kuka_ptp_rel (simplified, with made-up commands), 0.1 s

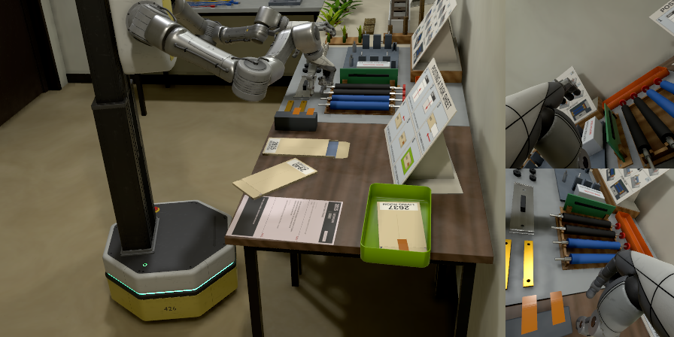R joints 57 48 -61 112 59 -72 39, 618 -112 142, -20 -9 -98, 80 56 -21, 18, tips 15 27 134, 17 74 135, 7 47 80, -11 43 71. L joints 20 45 -34 120 2 -58 53, 660 240 173, 47 -7 -88, -87 12 -47, 104, tips 6 39 115, 25 -142 112, 6 -143 112, -11 -143 108. Torso joints 711. Base. Camera 366 -2134 1000, 0 87 -49, 100 -4 -7

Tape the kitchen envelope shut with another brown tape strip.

R: PTP_REL {A1 2.34, A2 -3.23, A3 -0.87, A4 -4.28, A5 5.39, A6 -2.51, A7 -3.78}
R: GRIP(17.4)
